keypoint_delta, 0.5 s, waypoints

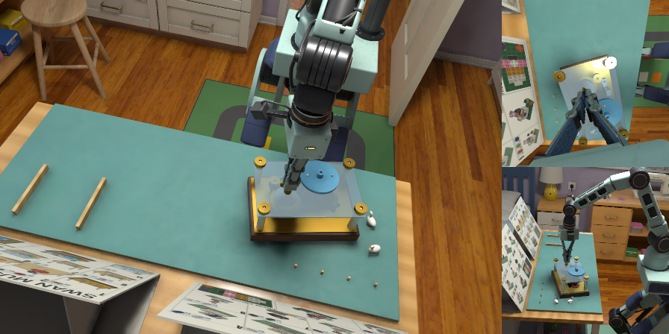R 135 625 460, 0 100 -1, -5 1 100, 3. Base. Camera 772, 7 79 61, 100 -9 0

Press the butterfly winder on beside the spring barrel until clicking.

R498517500500500505500500496 B500500500
